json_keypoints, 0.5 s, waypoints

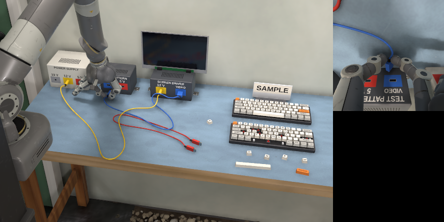R 639 -66 846, 26 -1 -97, 4 100 0, 7, tips 0 -16 177, 30 126 155, 0 15 178, -30 126 156. Camera -733 -653 1822, 79 20 -58, 24 -97 0
{"arm": {"points": [607.6, -64.9, 961.6, 638.3, -79.4, 845.7, 639.4, -52.1, 845.9], "thumb": [0.0, -15.7, 176.7], "index": [30.3, 125.9, 155.2], "middle": [0.0, 14.9, 177.9], "ring": [-30.3, 126.0, 155.7]}}

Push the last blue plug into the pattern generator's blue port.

{"arm": {"points": [607.8, -64.4, 960.0, 638.6, -74.8, 844.1, 639.4, -54.8, 844.2], "thumb": [0.0, -18.1, 173.7], "index": [30.3, 126.0, 155.2], "middle": [0.0, -6.9, 166.9], "ring": [-30.3, 125.9, 155.8]}}
